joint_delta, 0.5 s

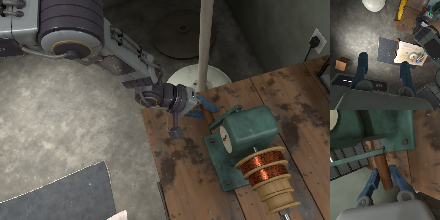R joints 96 13 12 86 16 40 83, 511 -291 102, 74 -23 -64, -65 0 -76, 18. L joints 154 -14 65 78 58 -69 8, 306 -60 477, 0 0 -100, 0 -100 0, 72. Torso joints 602. Camera 367 -598 759, 6 47 -88, 96 -27 -8

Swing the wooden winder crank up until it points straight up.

R702529501670566384497499 L502497496495499497497500
